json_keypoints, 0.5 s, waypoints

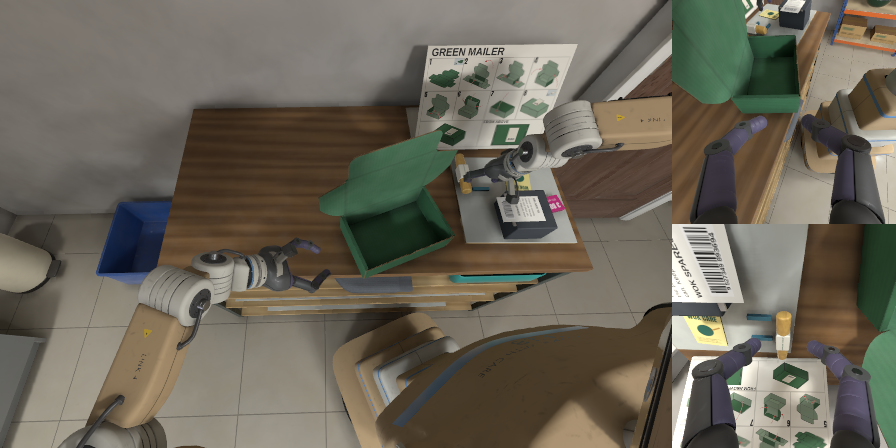R 454 -311 126, 32 -13 -94, 39 92 0, 54, tips 0 -35 146, 0 35 146. L 394 186 179, 1 -79 -62, -100 -1 0, 40, tips 0 29 146, 0 -28 147. Base. Camera 193 235 810, 39 -17 -91, -39 -92 0
{"right": {"points": [415.8, -294.7, 238.8, 440.1, -344.7, 126.2, 468.6, -276.5, 126.3], "thumb": [0.0, -35.3, 146.2], "index": [0.0, 35.1, 146.4]}, "left": {"points": [392.7, 280.4, 253.2, 363.6, 185.8, 179.1, 423.7, 186.4, 179.1], "thumb": [0.0, 28.6, 145.6], "index": [0.0, -28.0, 146.8]}, "base": [0.0, 0.0, 0.000]}

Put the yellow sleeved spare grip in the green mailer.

{"right": {"points": [448.6, -309.1, 199.6, 474.2, -355.5, 87.0, 499.7, -294.6, 87.1], "thumb": [0.0, -32.7, 145.7], "index": [0.0, 31.7, 145.9]}, "left": {"points": [392.9, 280.5, 253.4, 363.3, 186.0, 179.1, 423.9, 186.4, 179.2], "thumb": [0.0, 29.1, 145.6], "index": [0.0, -28.7, 147.3]}, "base": [-0.1, -0.1, 0.000]}
